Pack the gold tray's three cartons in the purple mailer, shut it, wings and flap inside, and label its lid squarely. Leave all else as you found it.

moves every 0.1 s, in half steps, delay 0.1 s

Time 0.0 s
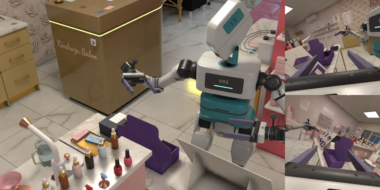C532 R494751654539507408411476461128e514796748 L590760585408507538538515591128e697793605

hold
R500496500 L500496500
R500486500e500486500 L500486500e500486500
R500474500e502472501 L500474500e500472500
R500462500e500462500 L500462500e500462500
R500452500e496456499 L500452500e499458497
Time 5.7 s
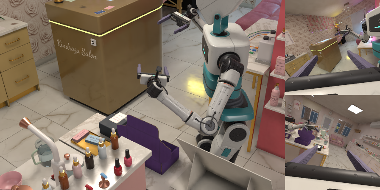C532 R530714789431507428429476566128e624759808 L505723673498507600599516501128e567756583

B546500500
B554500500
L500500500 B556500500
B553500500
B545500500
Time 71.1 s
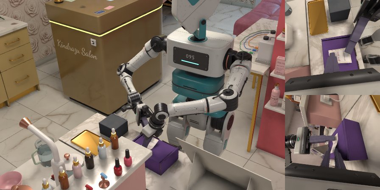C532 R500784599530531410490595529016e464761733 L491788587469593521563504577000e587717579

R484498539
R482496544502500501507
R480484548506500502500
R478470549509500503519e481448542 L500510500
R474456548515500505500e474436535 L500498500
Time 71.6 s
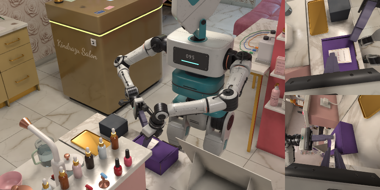C532 R496781611529534410489594532016e460752743 L491788587469593521563504577000e587717578

R475448544519498505524e470426525 L501488503
R481454534517498506500e474434514 L509486512
R490470522511500504500e483454507 L518494521e518486492
R497486509e492478504 L520502526
Re499494504 L519504524
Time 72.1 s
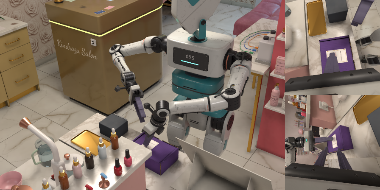C532 R491771621528547416485588544040e453735750 L494787590469593520563504577000e589715577

L512514515
L503522503
L500518500
L500510500
L500500500
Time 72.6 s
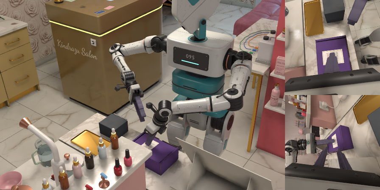C532 R491770621528546416485589544040e453735750 L496788592468593520563505577000e591716576

R498502499 L502488501
L509486512
L518494521
L520502526
L519504524
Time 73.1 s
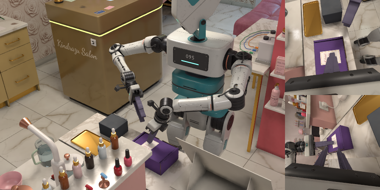C532 R491771621528546416485589544040e453735750 L499787596469593520563504577000e593714576

L512514515
L503522503
L500516500
hold
hold
hold
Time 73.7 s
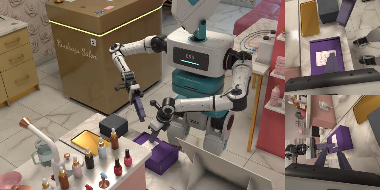C532 R491771621528546416485589544040e453734750 L501789598468593521563504577000e595715575

hold
R499500497
R497500497
hold
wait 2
R495498502502500501503 L500496500
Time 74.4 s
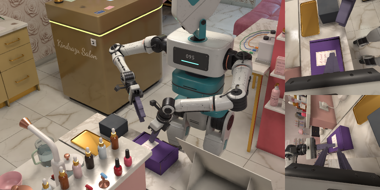C532 R491771621528546416485589544040e453735750 L501789598468593521563504577000e595715575

R492494505502500501507 L500478500
R488488510 L501454498
R484482514498500499510 L508438496497498501529
R482480515 L518426492490498503500
R479480516500500500504 L527420489483500505540
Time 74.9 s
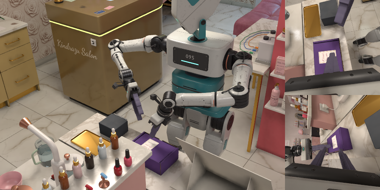C532 R488768623528547416485588544054e452728752 L502778598468593519563506578000e597711574

R481480517 L533420486481500506540
R484484514 L531426490483500505540
R488490509 L524446492486500503537
R492494505 L515466495491500501500
R495496502 L508484496
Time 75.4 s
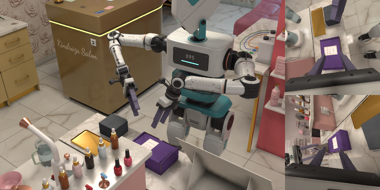C532 R483764627528547416485588544058e451715755 L509760595463593504562521576060e606699573

R497498501500500500503
hold
hold
hold
hold
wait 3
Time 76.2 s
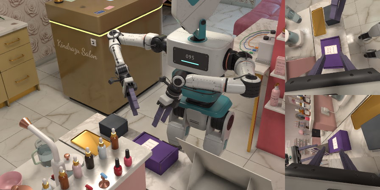C532 R483763627528547416485588544061e451714755 L510758594464593504562521576060e607697573

R502502501
R504502501
hold
hold
hold
hold
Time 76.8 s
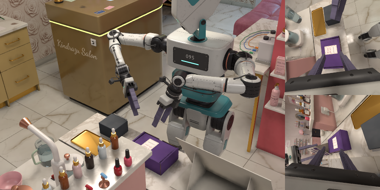C532 R483763627528547416485588544061e451714755 L510758594464593504562521576060e607697573

hold
hold
hold
hold
hold
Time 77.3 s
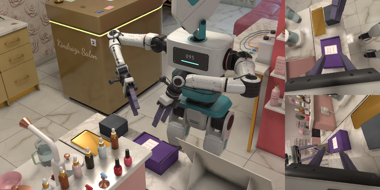C532 R483763627528547416485588544061e451714755 L510758594464593504562521576060e607697573

done
